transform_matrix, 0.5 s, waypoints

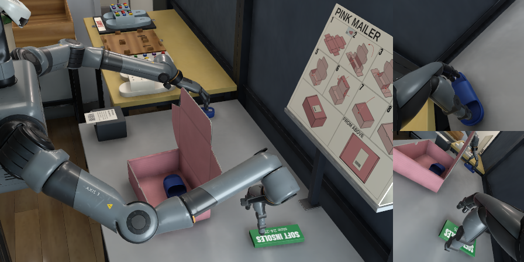R 645 -277 101, 0 0 -100, 15 99 0, 86, tips 17 -5 124, 28 97 125, 6 98 125, -17 98 121. L 697 437 44, 7 -1 -100, -98 17 -7, 86, tips 17 5 123, 28 -97 125, 6 -98 124, -17 -98 121. Base. Camera 154 -1181 1053, 27 79 -55, 95 -32 1
right matrix: -0.989 0.151 0.002 0.645 0.151 0.989 -0.003 -0.277 -0.002 -0.003 -1.000 0.101; gripper: 0.086; thumb: 0.017 -0.005 0.124; index: 0.028 0.097 0.125; middle: 0.006 0.098 0.125; ring: -0.017 0.098 0.121
left matrix: -0.170 -0.983 0.072 0.697 -0.985 0.170 -0.012 0.437 0.000 -0.073 -0.997 0.044; gripper: 0.086; thumb: 0.017 0.005 0.123; index: 0.028 -0.097 0.125; middle: 0.006 -0.098 0.124; ring: -0.017 -0.098 0.121
base: 0.000 0.000 0.000

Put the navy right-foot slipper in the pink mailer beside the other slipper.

right matrix: -0.989 0.151 0.002 0.645 0.151 0.989 -0.003 -0.277 -0.003 -0.003 -1.000 0.101; index: 0.029 0.098 0.125
left matrix: -0.169 -0.983 0.073 0.697 -0.986 0.168 -0.010 0.437 -0.002 -0.073 -0.997 0.031; index: 0.028 -0.097 0.124; ring: -0.018 -0.098 0.121
